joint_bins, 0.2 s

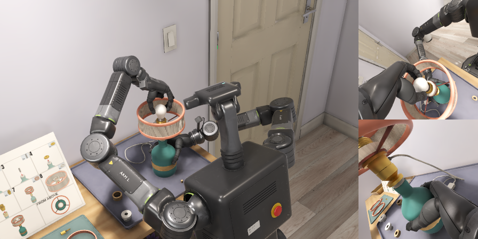R joints 89 58 -94 115 135 -7 16, 489 -38 835, -22 92 -33, 97 24 2, 96, tips 15 -9 123, 20 105 124, 4 98 126, -13 100 122, -28 106 100. L joints 119 11 -64 69 119 -93 -35, 487 -45 1062, 0 0 -100, 25 97 0, 38, tips 15 -19 125, 24 -72 126, 6 -72 125, -10 -43 56, -22 -42 51. Torso joints 139. Base. Camera -534 694 1910, 63 -51 -58, -65 -76 -3

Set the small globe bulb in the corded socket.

129 128 127 128 128 128 128 215 128 128 128 128 128 128 128 128 128 128 128 128 128 128 128 130 127 126 126 131 126 124 97 128 135 129 129 122 129 128 124 128 128 128 128 128 128 128 128 128 128 128
